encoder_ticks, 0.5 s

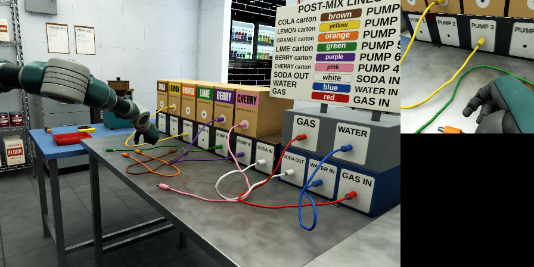R joints 91 68 -113 95 -62 19 -161, 583 -226 886, 1 64 -77, 100 -2 -1, 14, tips 15 26 124, 15 67 125, 7 43 74, -10 40 66, -22 39 60. Torso joints 656. Base. Camera -64 -1212 1195, 69 69 -23, 71 -70 3
3081,2826,762,3134,1337,2265,216,14,15,26,124,15,67,125,7,43,74,-10,40,66,-22,39,60,656,0,0,2048

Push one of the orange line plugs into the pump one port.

3042,2820,795,3118,1380,2270,153,14,15,27,124,15,68,125,6,43,74,-10,40,65,-22,39,60,656,0,0,2048
